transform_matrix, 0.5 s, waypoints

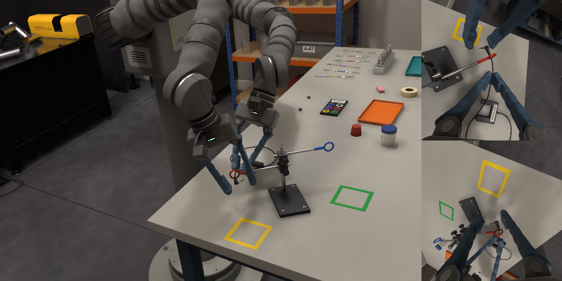R 542 -416 80, 25 21 -94, -79 -52 -33, 44. L 495 -339 60, -8 -59 -81, -98 -11 18, 1. Camera 1012 -1060 617, -56 68 -47, 80 58 -12
right matrix: 0.564 -0.786 0.251 0.542 -0.825 -0.524 0.212 -0.416 -0.035 -0.327 -0.944 0.080; gripper: 0.044
left matrix: 0.195 -0.978 -0.078 0.495 -0.803 -0.113 -0.586 -0.339 0.564 0.177 -0.807 0.060; gripper: 0.001

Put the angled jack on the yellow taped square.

right matrix: 0.549 -0.789 0.276 0.532 -0.836 -0.514 0.192 -0.402 -0.010 -0.336 -0.942 0.073
left matrix: 0.193 -0.978 -0.074 0.494 -0.803 -0.114 -0.586 -0.339 0.564 0.173 -0.807 0.060; gripper: 0.000
